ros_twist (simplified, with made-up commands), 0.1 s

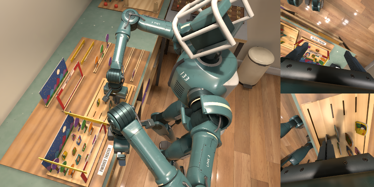R 411 -17 83, 0 0 -100, 97 -25 0, 2. L 350 327 328, 0 0 -100, 0 100 0, 110. Base. Camera 314 617 1046, -2 -58 -81, -100 -1 4

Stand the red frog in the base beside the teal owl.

right_twist: {linear: {x: 0.000, y: 0.001, z: -0.023}, angular: {x: 0.00, y: 0.00, z: 0.00}}
right_gripper: {position: 0.000}
left_twist: {linear: {x: 0.000, y: 0.000, z: 0.000}, angular: {x: 0.00, y: 0.00, z: 0.00}}
left_gripper: {position: 0.110}
cmd_vel: {linear: {x: 0.000, y: 0.000}, angular: {z: 0.00}}
